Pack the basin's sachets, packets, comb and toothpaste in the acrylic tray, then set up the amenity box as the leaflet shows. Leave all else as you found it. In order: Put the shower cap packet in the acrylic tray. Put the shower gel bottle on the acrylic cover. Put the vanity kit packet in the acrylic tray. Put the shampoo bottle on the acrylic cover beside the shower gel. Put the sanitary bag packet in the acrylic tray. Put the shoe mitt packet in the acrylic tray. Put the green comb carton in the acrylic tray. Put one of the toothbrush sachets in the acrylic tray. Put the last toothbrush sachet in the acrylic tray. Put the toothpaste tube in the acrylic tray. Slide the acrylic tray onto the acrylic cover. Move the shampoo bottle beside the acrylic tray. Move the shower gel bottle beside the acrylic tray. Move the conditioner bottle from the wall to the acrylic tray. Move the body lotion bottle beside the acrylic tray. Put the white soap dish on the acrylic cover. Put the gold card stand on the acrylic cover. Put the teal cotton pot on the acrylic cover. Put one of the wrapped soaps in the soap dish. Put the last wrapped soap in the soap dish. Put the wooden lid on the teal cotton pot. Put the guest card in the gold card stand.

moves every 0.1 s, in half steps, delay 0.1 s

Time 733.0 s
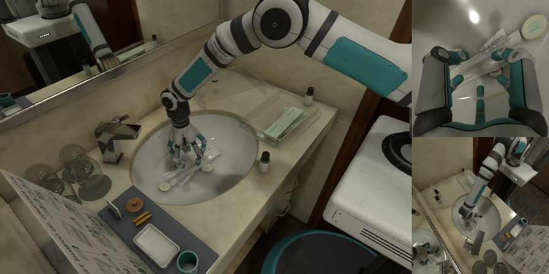C543 R479674418511599491431514571080t500452646i545485646m528539646r472539646l455485646e538543388

hold
R500500500498500499500t500498500i502499500m502502500r499502500l498499500
R492508500491494492500t500494500i505498500m503504500r497504500l495498500
R484518501483488484500t500493500i507497500m504505500r496506500l493497500
R479530500480486483500
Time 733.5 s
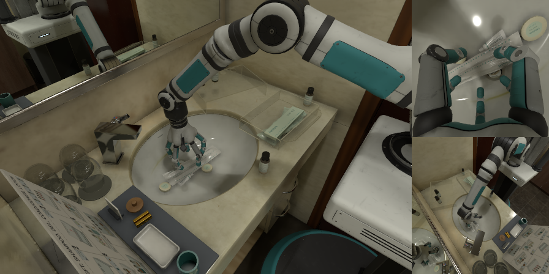C543 R478676418515598487430520568091t500446646i550484646m531543646r469543646l449484646e537546388

R484536501483488484500m502503500
R493532498r499501500
R501524498
hold
hold
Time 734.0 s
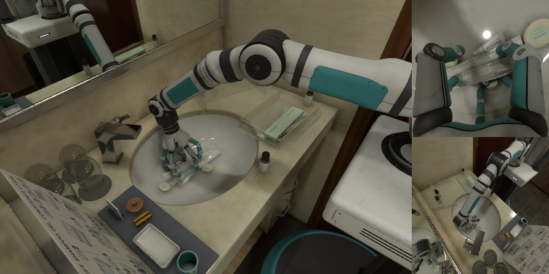C543 R476684418525595479428532561099t500442646i555482646m534547646r466547646l445482646e533566390

hold
hold
Ri500500501m500499500l500500501
R504498499t500504500i496502500m498497500r502497500l504502500
Rt500505500i495502500m497496500r503496500l505502500
